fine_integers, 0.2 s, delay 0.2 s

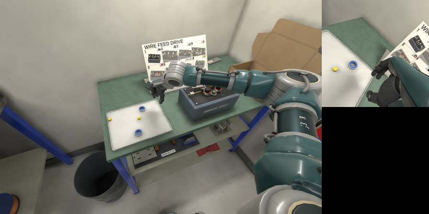R 586 -192 973, -1 2 -100, 99 17 0, 37, tips 15 21 124, 23 73 126, 6 73 125, -10 41 66, -21 39 60. Camera 128 -33 1441, 63 -24 -74, -36 -93 0
58608,-19210,97265,-20159,-23863,-157,3669,1479,2099,12415,2344,7263,12559,583,7271,12528,-988,4072,6618,-2145,3876,5981

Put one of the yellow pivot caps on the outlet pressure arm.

58737,-10105,92338,-20065,-23968,-6,3664,1492,2040,12426,2395,7269,12528,580,7277,12524,-992,4077,6563,-2123,3871,5985
